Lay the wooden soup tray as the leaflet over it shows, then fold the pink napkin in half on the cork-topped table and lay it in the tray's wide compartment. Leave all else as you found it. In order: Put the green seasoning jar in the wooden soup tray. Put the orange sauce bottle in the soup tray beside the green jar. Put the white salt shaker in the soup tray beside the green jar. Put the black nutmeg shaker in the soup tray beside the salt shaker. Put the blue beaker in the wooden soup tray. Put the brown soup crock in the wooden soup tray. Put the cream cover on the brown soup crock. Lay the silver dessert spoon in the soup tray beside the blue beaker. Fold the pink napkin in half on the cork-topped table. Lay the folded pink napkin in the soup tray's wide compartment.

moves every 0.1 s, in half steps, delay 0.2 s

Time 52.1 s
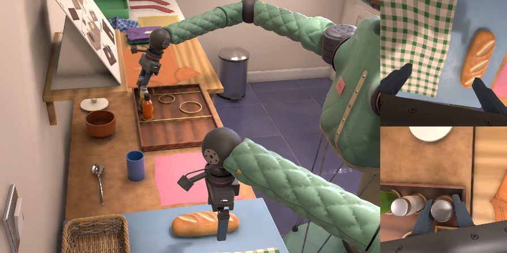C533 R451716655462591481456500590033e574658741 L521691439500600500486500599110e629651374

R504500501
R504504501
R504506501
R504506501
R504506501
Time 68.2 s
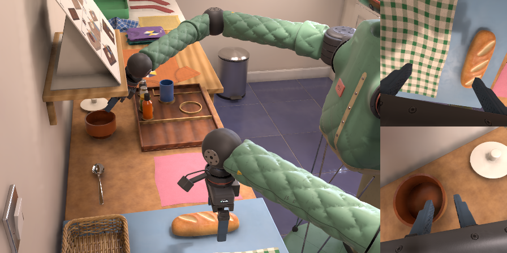C533 R428707597443582504507500600037e531656699 L521691438500600500486500599110e629651374

hold
hold
R503496505
hold
hold
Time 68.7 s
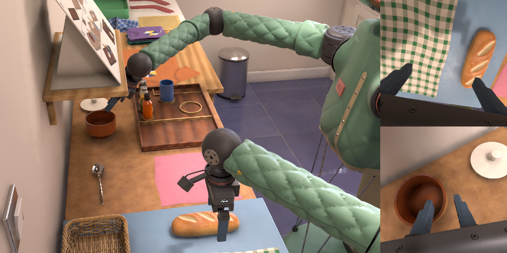C533 R428707597442582504507500600037e532656700 L521691438500600500486500599110e629651374

hold
R489514502
R479532504500500500496
R473540505
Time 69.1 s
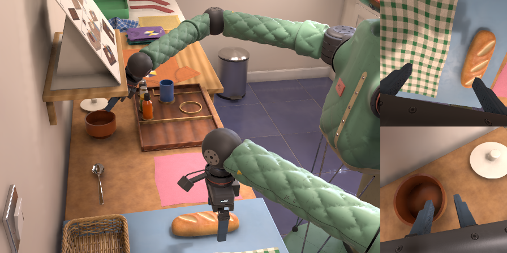C533 R427708597442582504507500600037e531657699 L521691438500600500486500599110e629651374

R473540505
R479530504
R487520504
R495510503
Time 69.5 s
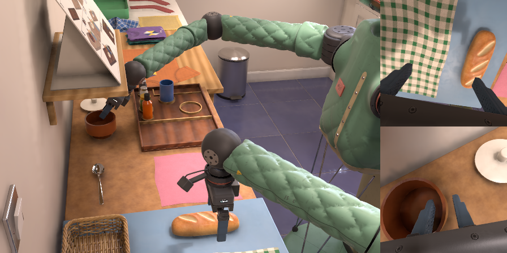C533 R421717598443582504507500600033e530661696 L521691438500600500486500599110e629651374

hold
hold
R502496502500500500467
hold
hold
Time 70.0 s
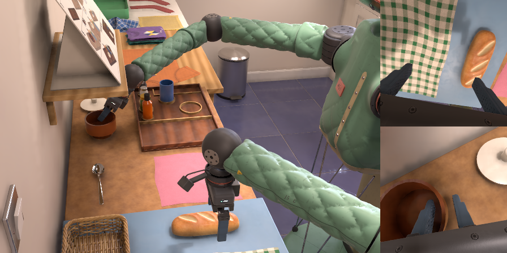C533 R420718598443582504507500600033e529662696 L521691438500600500486500599110e629651374

hold
hold
hold
R502498502
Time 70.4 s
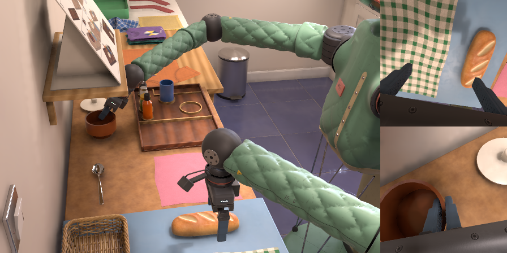C533 R420718598443582504507500600009e529662696 L521691438500600500486500599110e629651374

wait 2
R504486501
R510472500e495490493
R531460496498498500500e503486505
R556458493498496500500e507486514
R579460491498496502500e514490523
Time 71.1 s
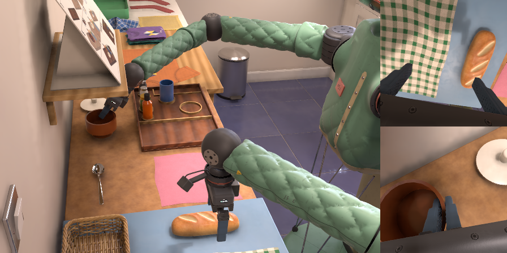C533 R421715597443582504507499600009e530660697 L520691438500600500486500599110e629650374

R594464490498496500500e517498526
R600468491500494500500e519492528
R603474494500494500500e521494529
R606478503498494500500e526496534
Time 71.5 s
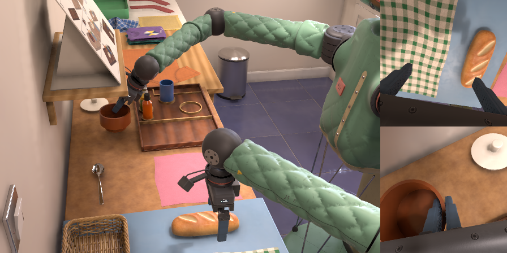C533 R442707595442582502502499600009e535657705 L521691438500600500486500599110e629651374

R602480510498492500500
R599490524498492500500
R592490539498492500500
R585498556498492500500e559498561
